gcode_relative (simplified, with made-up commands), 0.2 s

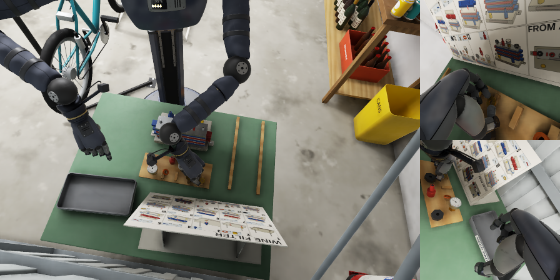R 491 -279 953, 0 0 -100, 94 35 0, 47, tips 15 5 125, 14 89 126, 6 44 74, -10 41 65, -22 39 59. L 604 -10 817, 0 0 -100, -82 -57 0, 6, tips 18 -31 106, 18 -61 108, 6 -43 68, -10 -41 61, -21 -40 55. Camera 892 -66 1751, -41 16 -90, 21 97 8

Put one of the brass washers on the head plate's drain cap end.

T1 G91 G1 X0.0 Y0.0 Z0.0 A0.0 B0.0 C0.0 S46.7
T2 G91 G1 X-7.7 Y4.9 Z31.9 A0.0 B0.0 C-3.3 S3.6
